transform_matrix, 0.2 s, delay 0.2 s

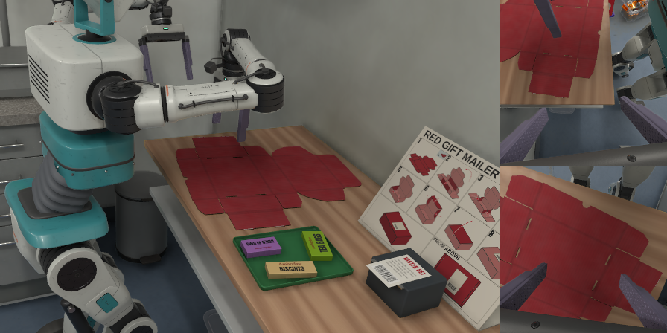R 437 -62 132, 0 0 -100, 0 100 0, 128. L 386 224 197, 0 -42 -91, -100 0 0, 128. Base. Camera -354 -1263 748, 53 72 -45, 83 -55 10
right matrix: -1.000 0.000 0.000 0.437 0.000 1.000 0.002 -0.062 0.000 0.002 -1.000 0.132; gripper: 0.128
left matrix: 0.001 -1.000 0.001 0.386 -0.907 -0.001 -0.422 0.224 0.422 0.000 -0.907 0.197; gripper: 0.128
base: 0.000 0.000 0.000

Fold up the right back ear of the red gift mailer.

right matrix: -1.000 0.000 0.000 0.436 0.000 1.000 0.000 -0.062 0.000 0.000 -1.000 0.132
left matrix: 0.001 -1.000 0.004 0.386 -0.906 -0.002 -0.422 0.224 0.422 -0.003 -0.906 0.197
base: 0.000 0.000 -0.193
